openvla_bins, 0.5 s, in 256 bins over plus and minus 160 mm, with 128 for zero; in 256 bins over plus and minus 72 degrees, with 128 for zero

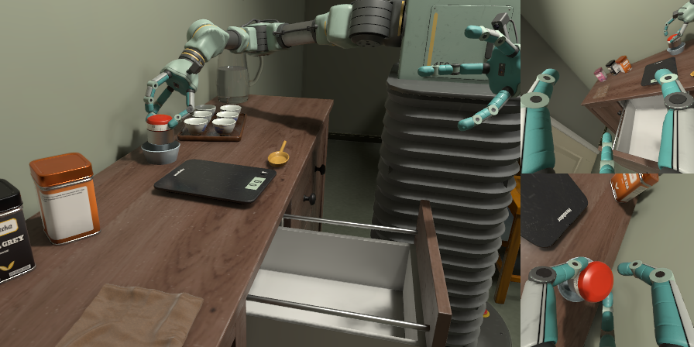R -239 -135 1036, -44 84 -32, -89 -44 7, 56, tips 0 -40 147, 22 13 143, -36 22 146. L 317 -159 735, -97 15 -17, -21 -32 92, 142, tips 0 82 147, 71 -41 147, -71 -41 147. Camera 1211, 0 -92 -39

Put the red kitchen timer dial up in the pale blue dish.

127 130 128 128 128 128 73 128 128 128 128 128 128 128 128 128 128 128 128 128 128 128 255 128 128 128 128 128 128 128 128 128
